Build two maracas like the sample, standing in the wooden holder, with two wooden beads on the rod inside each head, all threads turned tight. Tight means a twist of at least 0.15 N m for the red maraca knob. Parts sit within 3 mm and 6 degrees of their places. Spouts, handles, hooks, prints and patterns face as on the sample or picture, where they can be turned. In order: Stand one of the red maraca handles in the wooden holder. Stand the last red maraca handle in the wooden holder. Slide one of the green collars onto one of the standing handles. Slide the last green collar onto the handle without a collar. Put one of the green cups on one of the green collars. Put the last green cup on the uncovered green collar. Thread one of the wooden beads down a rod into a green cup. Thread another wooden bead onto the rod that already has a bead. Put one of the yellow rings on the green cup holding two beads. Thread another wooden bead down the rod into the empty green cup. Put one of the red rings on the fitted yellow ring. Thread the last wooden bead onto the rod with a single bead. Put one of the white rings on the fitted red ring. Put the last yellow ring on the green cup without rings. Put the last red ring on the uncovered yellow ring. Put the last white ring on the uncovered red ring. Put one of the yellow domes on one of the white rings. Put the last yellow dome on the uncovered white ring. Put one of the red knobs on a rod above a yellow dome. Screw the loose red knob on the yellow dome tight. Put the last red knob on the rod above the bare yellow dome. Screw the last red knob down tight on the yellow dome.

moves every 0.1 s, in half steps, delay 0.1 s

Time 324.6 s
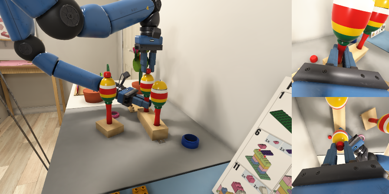C520 R500528408500600500406500467023e448487349 L504562406589519458457501410018e387510410

R500500500499618502500
R498500499500618500500
R498500499500618500500
R498500499499616502500
R498500499499616502500
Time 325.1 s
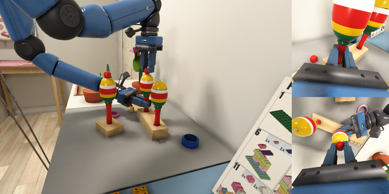C520 R500528408500600500429500571023e448487349 L504562406589518458457501410018e387510410

R498500499500618500500
R498500499500618500500
R498500499500618500500
R497500501500618500500
R497500501500616500500
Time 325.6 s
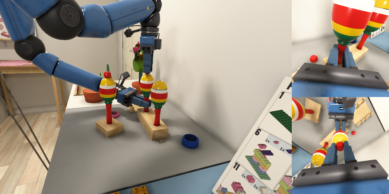C520 R500528408500600500533499594023e449487349 L504562406589518458457500410018e387510410

R497500501499616502500
R498500499499618502500
R498500499500618500500
R498500499500618500500
R500500500499610502510
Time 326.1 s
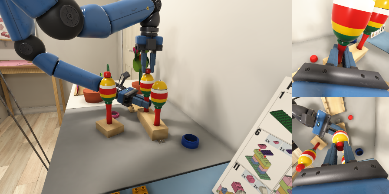C520 R500528408500600500599500511023e448487349 L504562406589518458457500410018e387510410

R500498500499568502509
hold
hold
R500500500500492500500
R500500500500452500500
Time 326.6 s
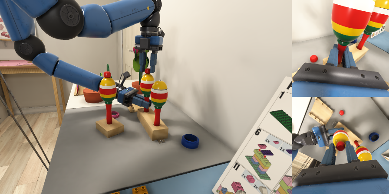C520 R500528408500600500592500460032e449487349 L504562406589519458457500410018e387510410

R500500500500406500500
R500500500500386500500
R500500500500384500500
R500500500500384500500
R500498500500384500500
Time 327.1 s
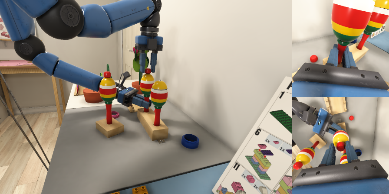C520 R500528408500600500592500539032e449487350 L504562406589519458457500410018e387510410

R500498500500384500500
R500500500500382500500
R500500500500382500500
R500500500500384500500
R500500500500384500500
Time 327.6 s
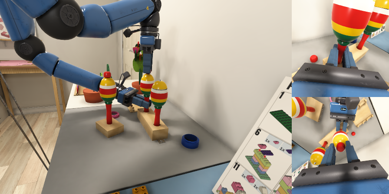C520 R500528408500600500516500599032e448487349 L504562406589519458457500410018e387510410

R500500500500384500500
R500500500500384500500
R500500500500384500500
R500498500499384502500
R498498499500382500500
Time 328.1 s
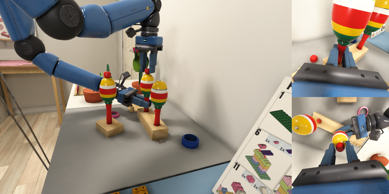C520 R500528408500600500413500549032e448487349 L504562406589519458457500410018e387510410

R500500500500382500500
R500500500500384500500
R500498500500384500500
R500500500500384500500
R500500500500384500500
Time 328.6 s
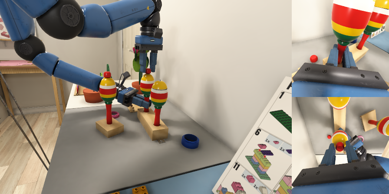C520 R500528408500600500418500443032e449487349 L504562406589519458457500410018e387510410

R499500502500382500500
R500500500500382500500
R500500500500390500468
R500498500500430500500
R500498500500472500500
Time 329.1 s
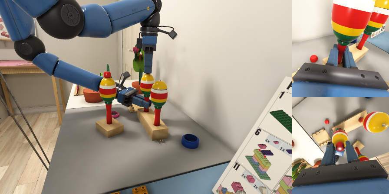C520 R500528408500600500513500401032e449487350 L504562406589519458457500410018e387510410

R500500500500492500500
hold
hold
hold
hold
R500500500501550498500
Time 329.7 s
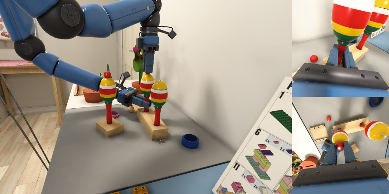C520 R500528408500600499526500403024e449487350 L504562406589519458457500410018e387510410

R500500500501600498500
R500500500500616500500
R500500500500618500500
R500500500500618500500
R498500499500618500500
